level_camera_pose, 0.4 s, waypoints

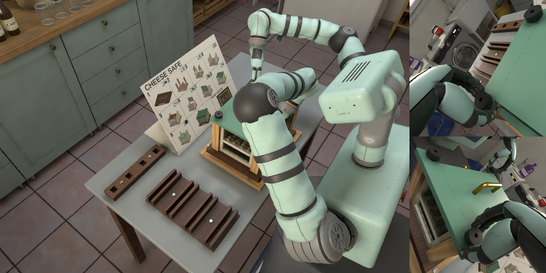R 188 708 895, 0 100 0, -21 0 -98, 34, tips 13 16 104, 19 62 105, 5 63 105. L 180 705 606, 0 100 -1, 84 0 54, 33, tips 12 -17 104, 20 -62 105, 5 -63 105. Base. Camera 917, 0 76 65, 100 0 0
R547677474500600500479500402034t500500500i500500500m500500500 L545676402500600499584500554033t500500500i500500500m500500500 B500500500

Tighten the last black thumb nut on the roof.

R546677473500600500565500424035m501499500 L545676402500600500508500600034i500499500 B500501500
